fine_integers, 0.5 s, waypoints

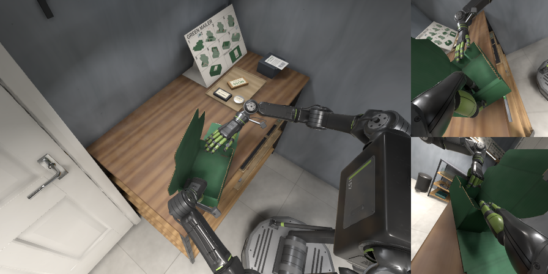R 523 -184 876, 10 42 -90, 44 79 42, 30, tips 55 104 74, 27 143 97, 4 153 102, -18 139 102, -40 123 85. L 527 78 912, 1 -2 -100, -7 100 -2, 3, tips 17 -34 124, 18 -53 123, 6 -52 70, -10 -43 56, -22 -41 51. Base. Camera 381 369 1770, 23 -53 -82, -92 -39 0
52347,-18387,87552,-7318,-29731,-6907,2968,5549,10364,7444,2703,14340,9676,443,15324,10187,-1788,13943,10152,-3980,12290,8541,52703,7799,91164,-1113,31334,-257,278,1660,-3443,12350,1781,-5264,12265,573,-5177,7032,-974,-4323,5643,-2188,-4147,5108,0,0,0

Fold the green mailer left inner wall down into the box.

52338,-18308,87427,-7267,-29699,-6795,2960,5481,10348,7459,2710,14361,9631,433,15288,10209,-1777,14314,9840,-3897,12512,8125,52598,7907,89075,-1229,31447,-487,0,1710,-5362,11645,1887,-4296,11799,654,-4772,6890,-981,-4338,5625,-2143,-4150,5151,-3,-1,-1
